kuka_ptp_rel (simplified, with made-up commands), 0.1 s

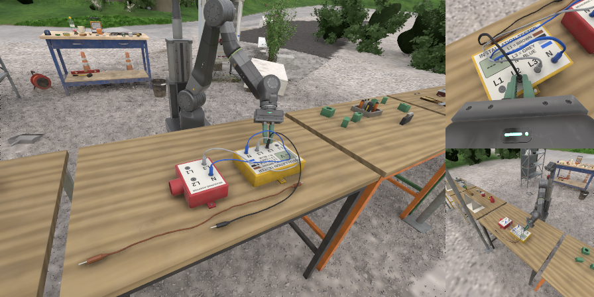R joints -34 28 104 -56 40 100, 567 146 85, 57 -25 -78, -40 -92 0, 11. Torso joints 369. Base. Camera 1113 -337 506, -74 38 -56, 42 90 6

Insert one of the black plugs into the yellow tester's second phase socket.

PTP_REL {A1 0.04, A2 0.15, A3 0.06, A4 -0.18, A5 -0.13, A6 0.21}
GRIP(0.0)
